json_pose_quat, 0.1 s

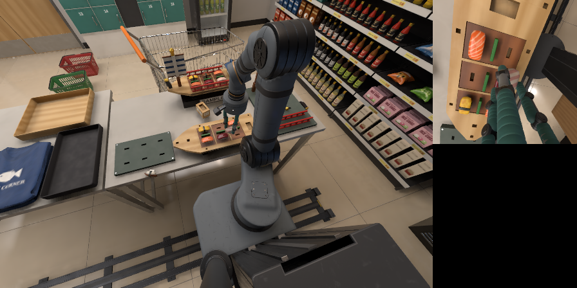R 438 -66 118, 0 1 -100, -53 -85 -1, 39. Base. Camera 5 149 728, 50 -16 -85, -30 -95 0
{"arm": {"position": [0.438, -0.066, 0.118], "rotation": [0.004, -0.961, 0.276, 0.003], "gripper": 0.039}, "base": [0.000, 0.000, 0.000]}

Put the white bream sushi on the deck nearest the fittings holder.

{"arm": {"position": [0.442, -0.104, 0.099], "rotation": [0.000, -0.962, 0.272, -0.002], "gripper": 0.034}}
